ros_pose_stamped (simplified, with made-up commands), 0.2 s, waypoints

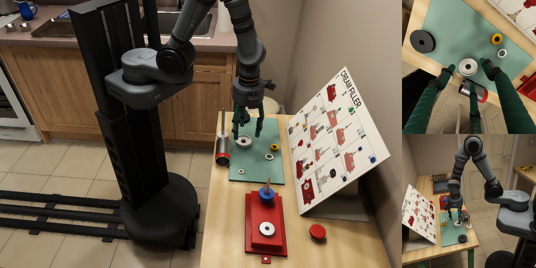R 443 118 932, 2 0 -100, 94 34 2, 72. Base. Camera 863 -567 1615, -51 55 -66, 75 66 -2
pose: {position: {x: 0.4434, y: 0.1177, z: 0.9316}, orientation: {x: 0.576, y: 0.817, z: 0.006, w: 0.008}}
gripper: {position: 0.0721}
base: {forward: 0.0000, left: 0.0000, turn_left: 0.000}

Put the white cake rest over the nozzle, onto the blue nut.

pose: {position: {x: 0.4403, y: 0.1184, z: 0.9206}, orientation: {x: 0.558, y: 0.830, z: 0.000, w: 0.002}}
